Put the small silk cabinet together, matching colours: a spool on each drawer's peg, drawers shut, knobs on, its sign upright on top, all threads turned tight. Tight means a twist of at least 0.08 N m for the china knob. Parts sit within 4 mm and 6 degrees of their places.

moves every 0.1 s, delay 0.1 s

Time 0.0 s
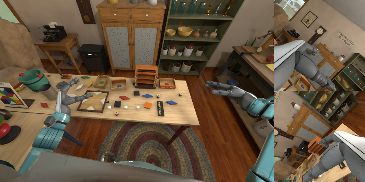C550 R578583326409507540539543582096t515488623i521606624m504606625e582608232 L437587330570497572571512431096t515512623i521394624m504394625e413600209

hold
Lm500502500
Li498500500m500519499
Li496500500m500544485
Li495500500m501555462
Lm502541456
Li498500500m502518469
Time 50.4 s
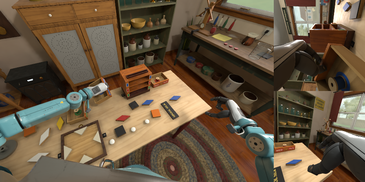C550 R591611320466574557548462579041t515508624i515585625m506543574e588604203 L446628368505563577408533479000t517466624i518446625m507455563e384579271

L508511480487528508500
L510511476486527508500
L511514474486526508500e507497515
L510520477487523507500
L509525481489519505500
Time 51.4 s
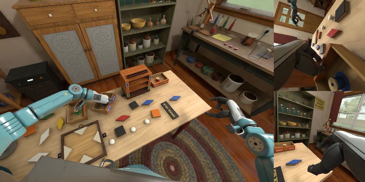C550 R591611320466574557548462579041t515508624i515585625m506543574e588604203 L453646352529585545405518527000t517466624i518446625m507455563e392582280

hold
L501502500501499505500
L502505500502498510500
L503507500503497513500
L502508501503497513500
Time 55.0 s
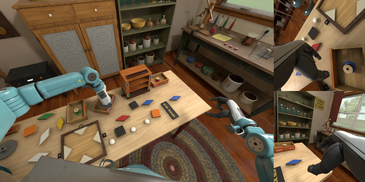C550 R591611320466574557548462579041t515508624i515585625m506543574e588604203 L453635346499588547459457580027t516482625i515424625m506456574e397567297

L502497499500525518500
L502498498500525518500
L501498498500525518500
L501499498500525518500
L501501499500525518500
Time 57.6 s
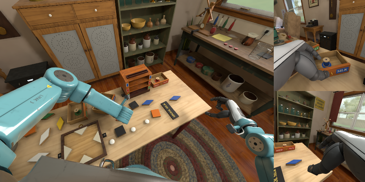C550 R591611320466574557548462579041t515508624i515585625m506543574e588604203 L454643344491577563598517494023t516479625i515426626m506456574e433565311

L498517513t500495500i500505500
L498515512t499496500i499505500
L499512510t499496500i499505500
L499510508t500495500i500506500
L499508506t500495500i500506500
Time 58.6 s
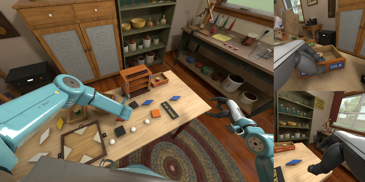C550 R591611320466574557548462579041t515508624i515585625m506543574e588604203 L454652351491577563598516494001t515465625i516442626m506456574e436569310

Lt500495498i501506498
Lt501490496i502512495m500500497
Lt501485493i503519492
L500498500t501483494m500500497
L500488500m500500497
L501475500t501488496i502512496m500500497
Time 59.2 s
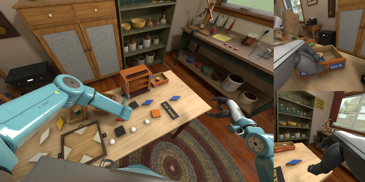C550 R591611320466574557548462579041t515508624i515585625m506543574e588604203 L454651351491577563598516494000t515464624i516444625m506456571e436568310

L504462497500501499500t501491497i502509497m500500497
L509452492499503499500t501490497i502511497m500500497
L517448485499507498500t501489496i502513495m500500497
L524448479499509498500t500487496i502515494m500500497
L528449477498511497500t501486495i503517493m500500497e504461508
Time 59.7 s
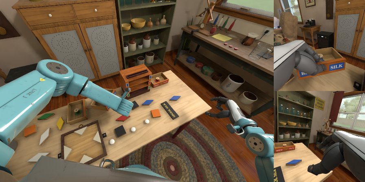C550 R591611320466574557548462579041t515508624i515585625m506543574e588604203 L459629347498578562598513487000t516463624i516443626m506456566e430553315

L530450477498511497500t501484494i503518493m500500497e511457507
L532451477498512497500m500499498e516454505
L535454478498513497500e515465502
L542461483497515497500
L550471490497517496500
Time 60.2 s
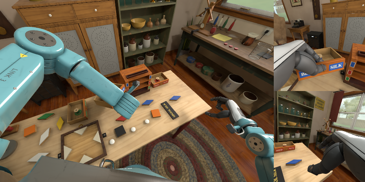C550 R591611320466574557548462579041t515508624i515585625m506543574e588604203 L477603335516580558593507465000t516463624i516444626m506455563e436533317

L556488499497518495500
L558504508497518495500
L555518516497517495500
L552525520497516495500
L545527522498514496500
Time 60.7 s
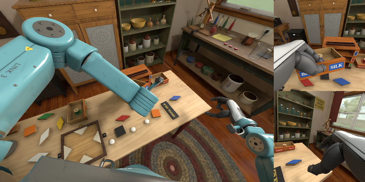C550 R591611320466574557548462579041t515508624i515585625m506543574e588604203 L506603337539581544578497438000t516463624i516444626m506455563e448534316

L537523523498512496500
L520515523499508497500
L503508521
L496503514
L497501506500500500500
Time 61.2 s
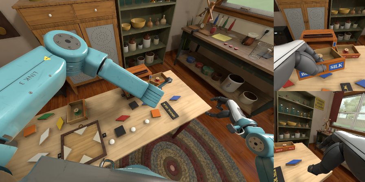C550 R591611320466574557548462579041t515508624i515585625m506543574e588604203 L519611347548580536568492427000t516463624i516443626m506455563e450538316

hold
Lt499485494
L500500500501501500500
L499500502506502502500
L498500505511503504500
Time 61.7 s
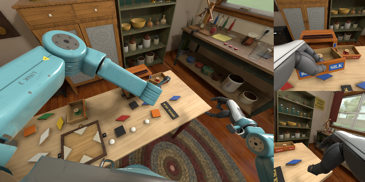C550 R591611320466574557548462579041t515508624i515585625m506543574e588604203 L518611348548579537567493427000t515463624i516444626m506455563e451538316

L497500507509503503500
L496499508
L497497506
L499495504
L501493502
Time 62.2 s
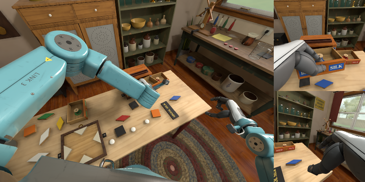C550 R591611320466574557548462579041t515508624i515585625m506543574e588604203 L517611352547577543565502424000t515463624i516444626m506455563e451538316

L502493502501500501500
L502499502503500503500
L502506503506500505500
L503512504510501506500
L502513504511502507500
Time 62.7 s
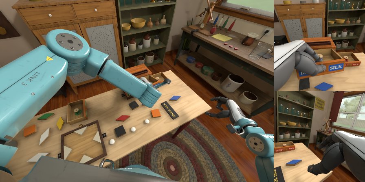C550 R591611320466574557548462579041t515508624i515585625m506543574e588604203 L518611353544577547565510424000t515464624i516444626m506455563e455539315

L498510504509505505500
L495507504506508503500t502483494i503516493
L492505505504509502500e489502502
L491504505504510502500e481505503
L489504506504513501500e480496504
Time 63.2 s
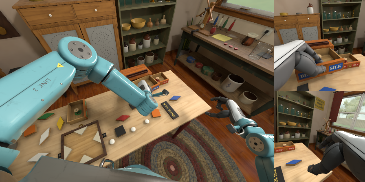C550 R591611320466574557548462579041t515508624i515585625m506543574e588604203 L516616354544574551554523419000t514466624i516446625m506455563e453543316

L487504507503515501500t502481494i502514494e499473501
L489502507502510501500e505473500
L493500507501502501500e503489499
Le499500500
hold
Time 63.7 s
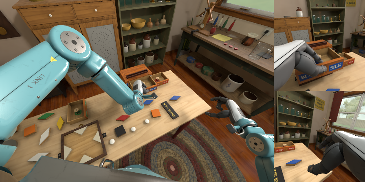C550 R591611320466574558548461579041t515508624i515585625m506543574e588604203 L512617355551573545540526412001t515467624i516447625m506455563e452535316

hold
hold
L497500512501495500500e496507501
L494500519502490500500e493515501
L492501524505490501500i502511495e492518501
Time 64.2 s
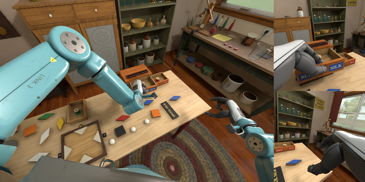C550 R591611320466574558548461579041t515508624i515585625m506543574e588604204 L511617356549573547543526414002t514468625i517448624m506455563e451538317

L492501526508493503500e501514499
L490502529510496505500t505475493i502510496e510507498
L488502531512497505500t505470492e516501497
L488502529
Li500501499
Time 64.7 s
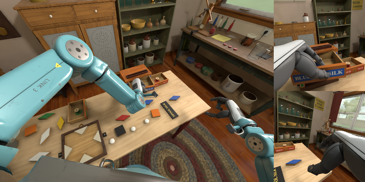C550 R591611320465574558548461579041t515508624i515585625m506543574e588604205 L509617362543570557545537419016t514488627i519460620m506455563e454540317

hold
L492502523i500499500
hold
hold
L500503504499500500500t502455491
